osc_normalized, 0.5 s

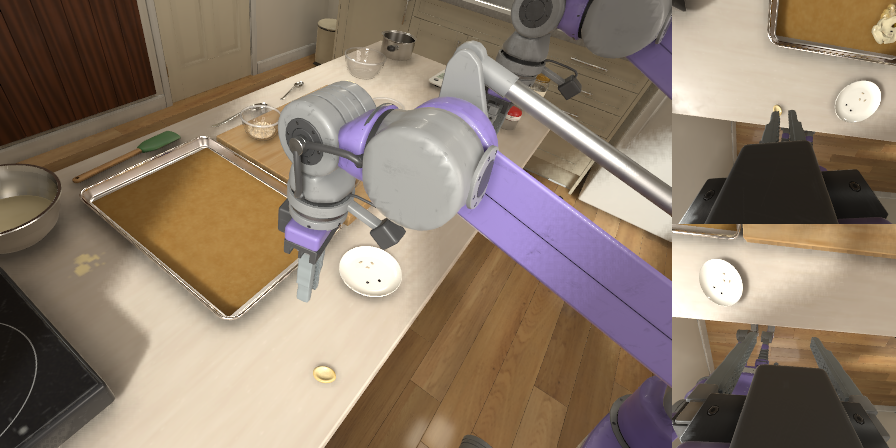R 435 -221 227, 0 0 -100, 0 -100 0, 80. L 498 174 168, 0 1 -100, 23 -97 -1, 12. Camera 326 428 588, 36 -62 -70, -79 -60 12

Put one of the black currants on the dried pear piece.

[-0.001, -0.026, 0.000, 0.000, 0.000, 0.000, -1.00, -0.022, -0.732, -0.338, -0.008, -0.002, 0.320, 0.70]
